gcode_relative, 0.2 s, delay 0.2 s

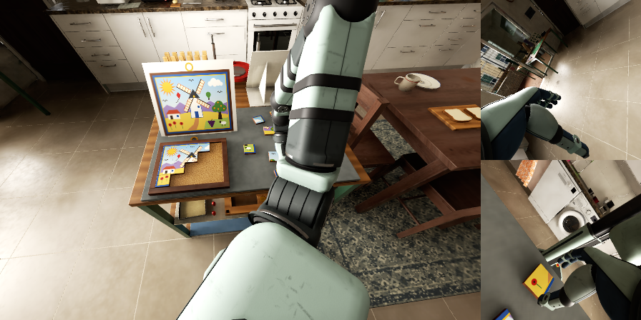R 153 -411 65, 0 1 -100, -74 67 1, 62, tips 13 2 105, 19 77 106, 5 76 105, -9 34 55. L 453 379 261, 0 0 -100, -99 -15 0, 81, tips 13 10 103, 18 -89 104, 3 -89 105, -11 -90 102. Base. Head -53 55. Camera 96 -58 576, 34 -46 -82, -80 -60 0

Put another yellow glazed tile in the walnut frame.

T1 G91 G1 X0.3 Y-0.8 Z-14.0 A0.0 B-0.2 C-0.2 S49.7
T1 M100 (thumb) 0.0 7.1 0.0
T1 M100 (index) -0.9 -7.0 0.0
T1 M100 (middle) 0.0 -7.3 -0.8
T2 G91 G1 X0.4 Y-0.7 Z0.1
